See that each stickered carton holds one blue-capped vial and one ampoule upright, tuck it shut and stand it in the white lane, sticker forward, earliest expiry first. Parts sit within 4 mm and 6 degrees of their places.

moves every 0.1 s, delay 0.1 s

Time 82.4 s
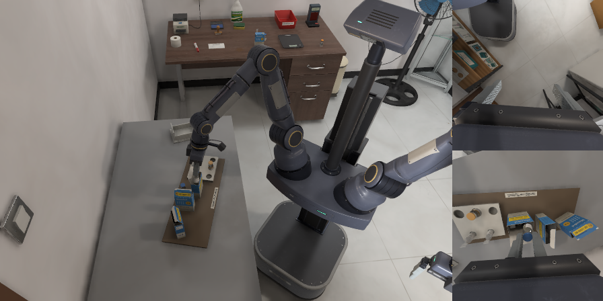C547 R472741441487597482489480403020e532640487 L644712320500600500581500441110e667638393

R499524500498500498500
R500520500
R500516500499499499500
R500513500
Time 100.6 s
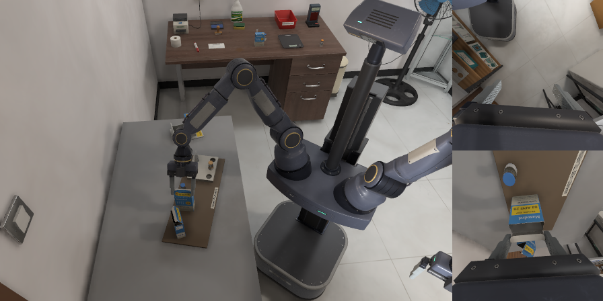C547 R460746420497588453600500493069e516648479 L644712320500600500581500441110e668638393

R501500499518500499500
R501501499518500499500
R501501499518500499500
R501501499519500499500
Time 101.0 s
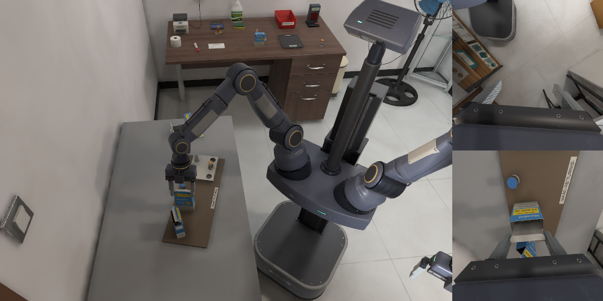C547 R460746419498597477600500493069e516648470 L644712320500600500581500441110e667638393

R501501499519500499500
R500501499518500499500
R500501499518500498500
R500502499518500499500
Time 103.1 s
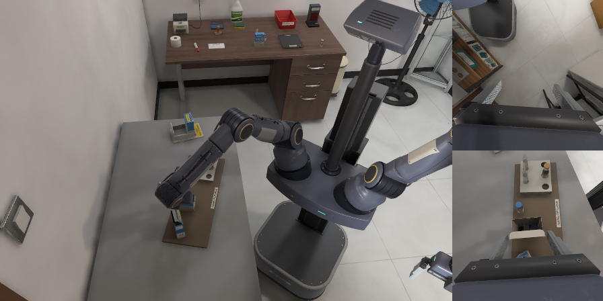C547 R460747417504586551600500492082e512666434 L644713320500600500581500441110e668638393

R500478496
R500458493500500500460
R501451498499502500460
R502458507497507501460
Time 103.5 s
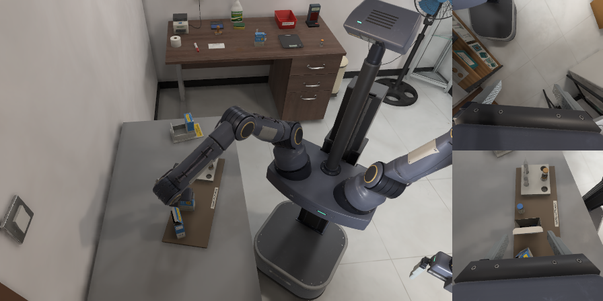C547 R459736415504586551600500492082e514663436 L644712320500600500581500441110e668638393

R504477522494518503500
R506497534491527504460
R507511540489533505472
R507515543488536506500
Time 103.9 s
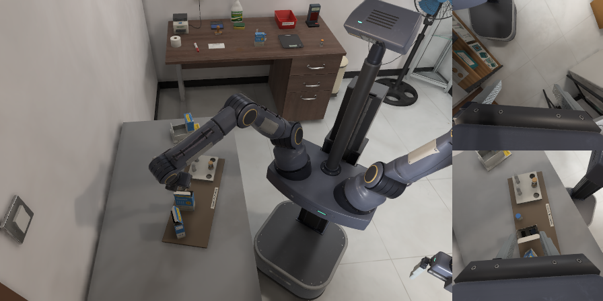C547 R461728422511590542595503470043e515656444 L644713320500600500581500441110e668638393

R507516543488536507500
R506516542489536508500
R505516543491537510500
R503516545493537512500
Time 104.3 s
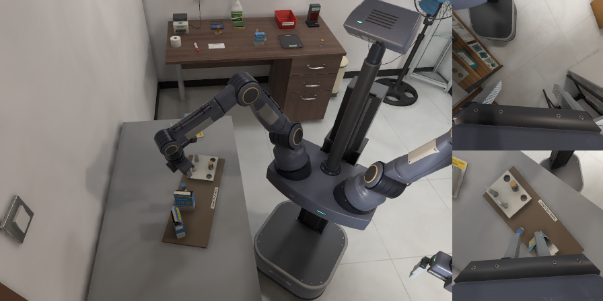C547 R464736442517597515561502421030e520646465 L644712320500600500581500441110e668638393

R503515545495536513500
R503515545496535513500
R502515546496536513500
R502513542497534512500
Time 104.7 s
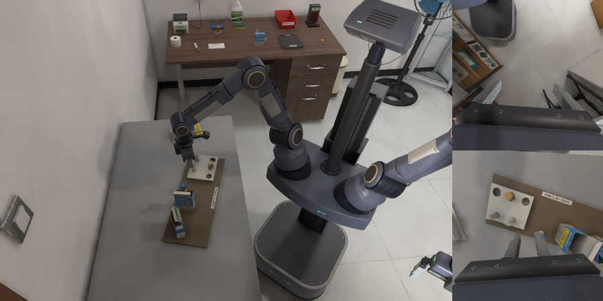C547 R465743461502600503511502401030e528641477 L644712320500600500581500441110e668638393

R502508527498522508500
R501503511
hold
hold
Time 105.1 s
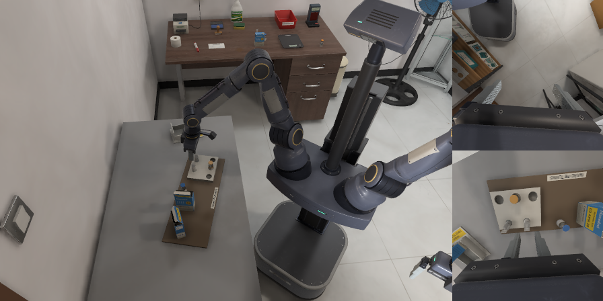C547 R465747471493600500485499401030e530640481 L644712320500600500581500441110e667638393

R501511501
R500521502
R500523502
R500517501
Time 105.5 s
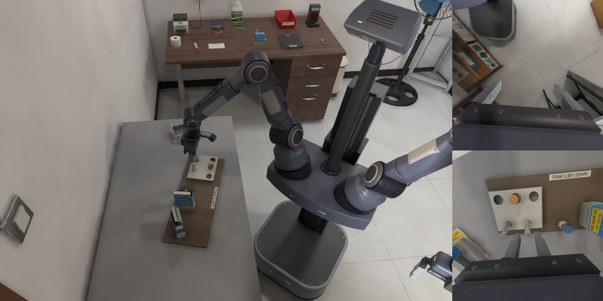C547 R465752471493600501485500401030e526642477 L643712320500600500581500441110e667638393

R501508500
R501502501
hold
R501499501500500500480
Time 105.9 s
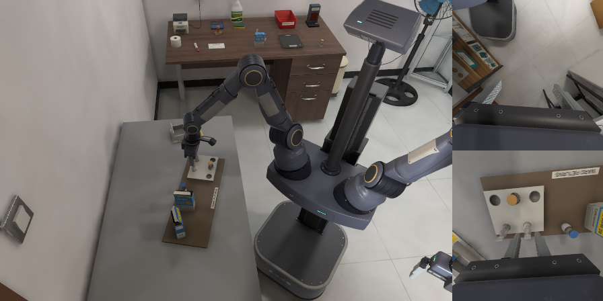C547 R465756471493600501485500401030e525642476 L644712320500600500581500441110e667638393

hold
hold
hold
hold
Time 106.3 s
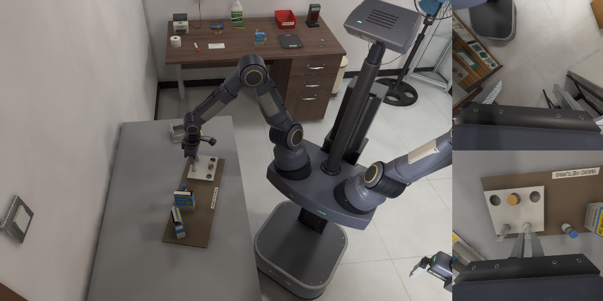C547 R465756471493600501485500401014e525642476 L643712320500600500581500441110e667638393

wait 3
R500490498501497500500
R499479494501493500500
R498475482501482501500
R496477471501471501500
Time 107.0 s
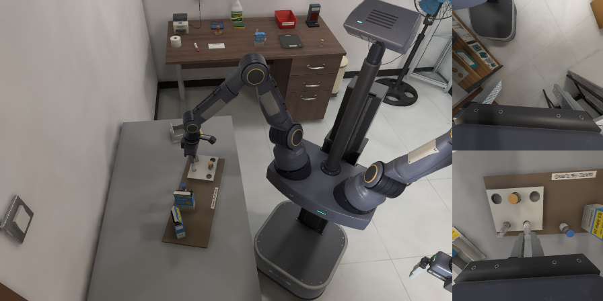C547 R465750469493600501493501400014e528641478 L643712320500600500581500441110e667638393

R495477465502464501500
R495477466503464501500
R495477465502463501500
R495477465502464502500
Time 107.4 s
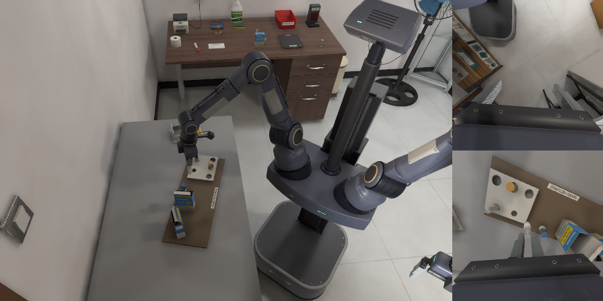C547 R463742456491600501536504407014e529640478 L643712320500600500581500441110e667638393

R495477465502464502500
R495478465501464502500
R495477465501463502500
R495477466500465503500
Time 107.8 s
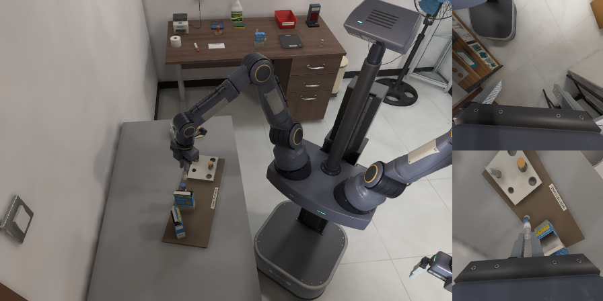C547 R460731439489599498583508444014e528641476 L644712320500600500581500441110e667638393

R495477464500464503500
R496479467500466503500
R498487480500479502500
hold
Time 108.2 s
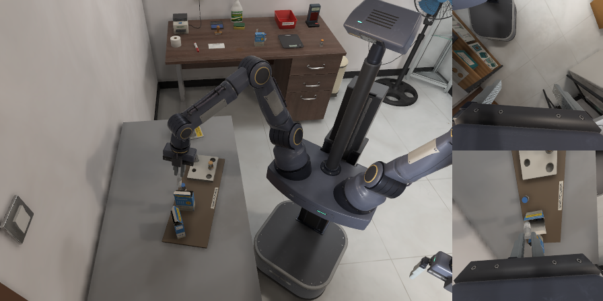C547 R458722425487599492599512491014e526642473 L643713320500600500581500441110e667638393

R500499501500499500500
hold
R501500501
R501501501
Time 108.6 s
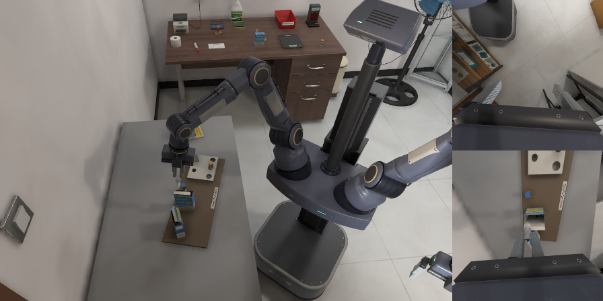C547 R458722424488599492599512493014e526642473 L644712320500600500581500441110e668638393

R501507501500501499500
R501515502
R500521502
R500524501
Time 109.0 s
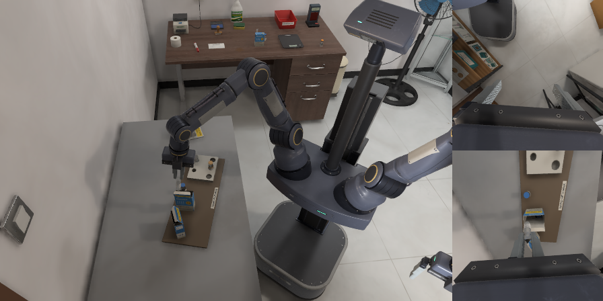C547 R458726425489599492599511492014e525643471 L644712320500600500581500441110e667638393

R500525500
R500525500501500501500
R499525500501500502500
R500525500
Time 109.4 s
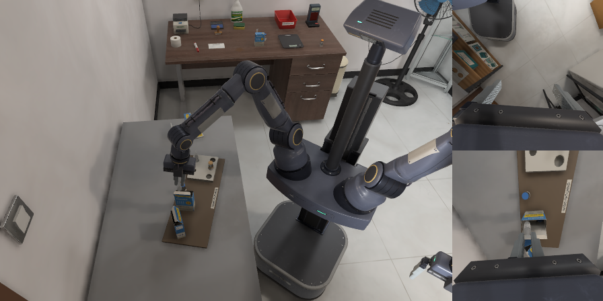C547 R457737424488599493599512493014e522645468 L644712320500600500581500441110e668638393

R500521500500500501500
R500517500
R500514500
R500513500
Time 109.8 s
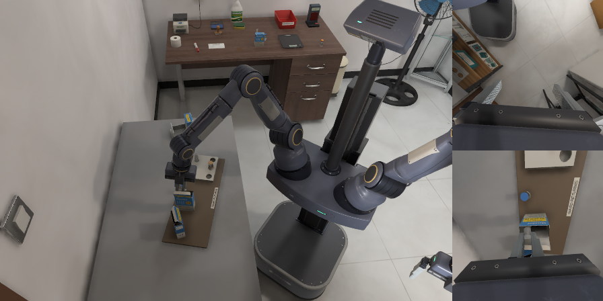C547 R457746424487599494599513492014e519646466 L644712320500600500581500441110e668638393

R500512500
R500511501501500500510
R500507501501500500503
hold
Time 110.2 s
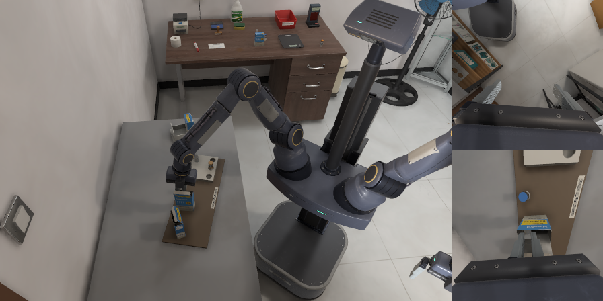C547 R457751424487599495599513493014e517648464 L644712320500600500581500441110e668638393

hold
hold
hold
hold
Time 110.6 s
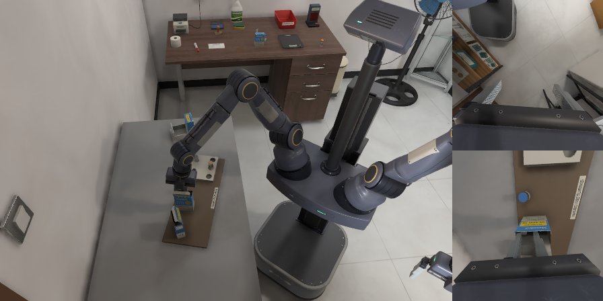C547 R457752424487599495599513493024e517648464 L644712320500600500581500441110e668638393

hold
hold
hold
R503485501
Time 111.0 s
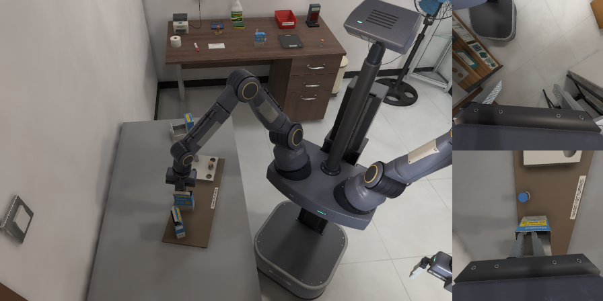C547 R457752424487599495599513493017e517648464 L644712320500600500581500441110e668638393

R505470502500500499500
R505460501499500496500
R504461497500500492529
R504480485503500491500
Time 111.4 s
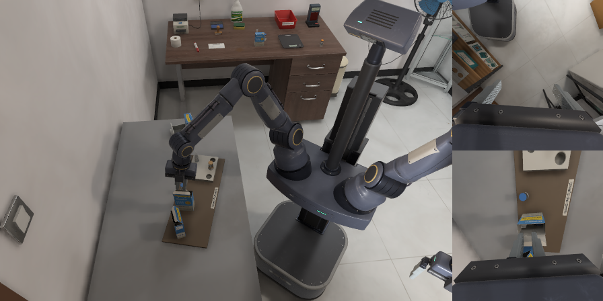C547 R458737424492600494599507493017e521645468 L644712320500600500581500441110e668638393

R506503474506500492500
R505510479505500495500
R502504492
hold
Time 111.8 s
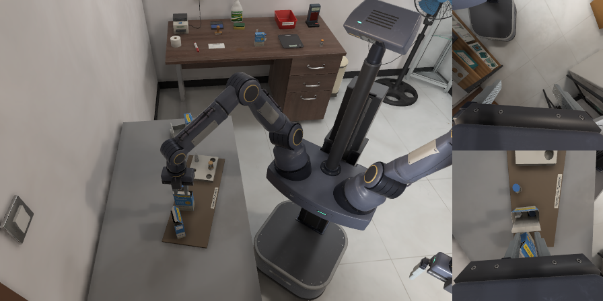C547 R460738416500600500600500493043e517649460 L643713320500600500581500441110e667638393

hold
hold
hold
R499505501500499500500
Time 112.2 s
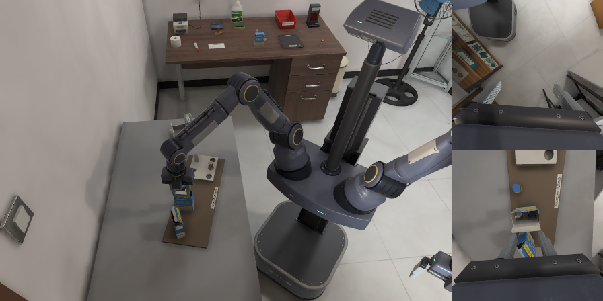C547 R460738416500600500600500493046e517649460 L644712320500600500581500441110e668638393

R498509501
R499509501
R500506502
R501502504
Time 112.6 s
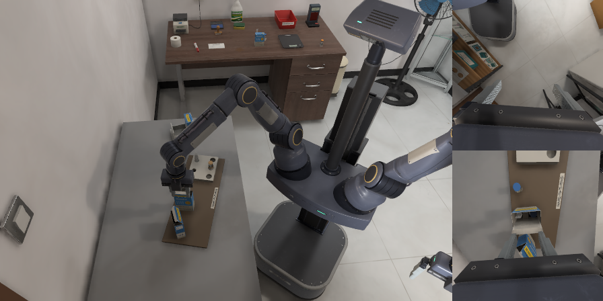C547 R459741416500600500600500494046e516650459 L643712320500600500581500441110e668638393

R501500505
R501500508
R501501510
R501501511
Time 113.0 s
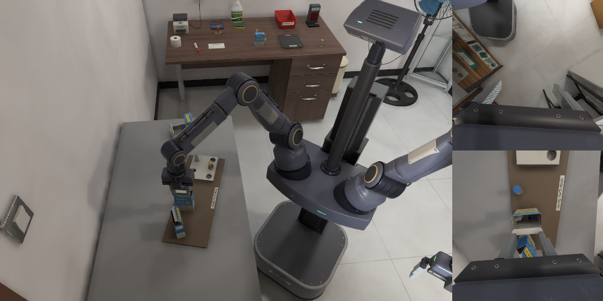C547 R459741419500600500600500494046e516649461 L644712320500600500581500441110e668638393

R501502511
R501502511
R501503511
R501505509
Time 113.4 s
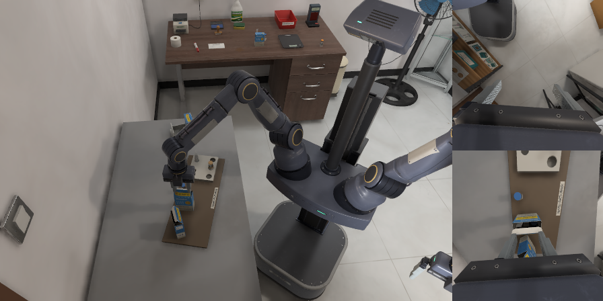C547 R460743423500600500600500494046e517648463 L644712320500600500581500441110e668638393

R501506508
R501507508
R500507507
R501508505
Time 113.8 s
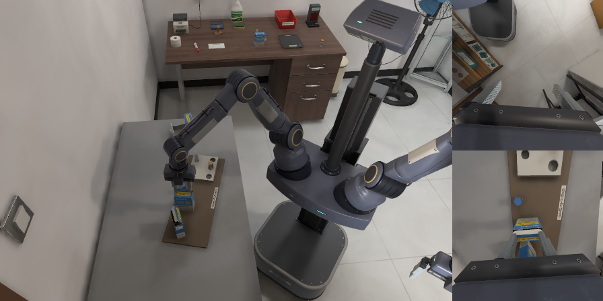C547 R460746426500600500600500494046e516649464 L644712320500600500581500441110e668638393

R501509504
R501509502
R500507501
R501504500
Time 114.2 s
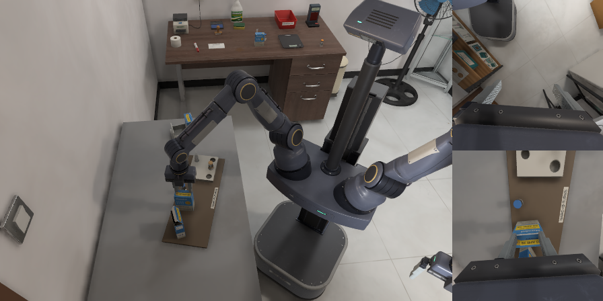C547 R460750427500600500600500493046e515649463 L644712320500600500581500441110e668638393

hold
hold
R500496500
R500491499500499500540
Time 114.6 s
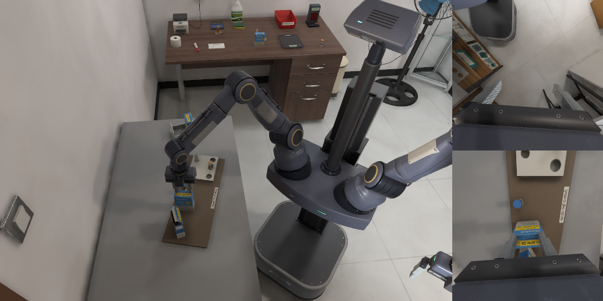C547 R460749427500600500600500493046e515649463 L644713320500600500581500441110e667638393

R500490494500499500540
R501492491500500500540
R501496493500500500540
R500498498500500500537
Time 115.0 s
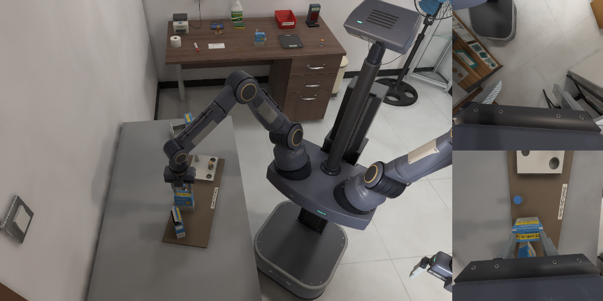C547 R460746424500600500600500494057e516649463 L644712320500600500581500441110e668638393

hold
hold
hold
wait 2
R501510501
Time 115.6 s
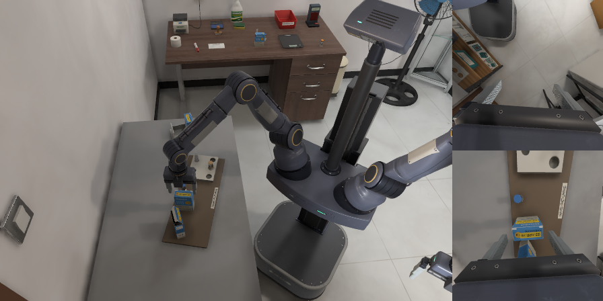C547 R460746424500600500600500494086e516649462 L644712320500600500581500441110e668638393

R501521501
R501527501
R501525501
R501515501
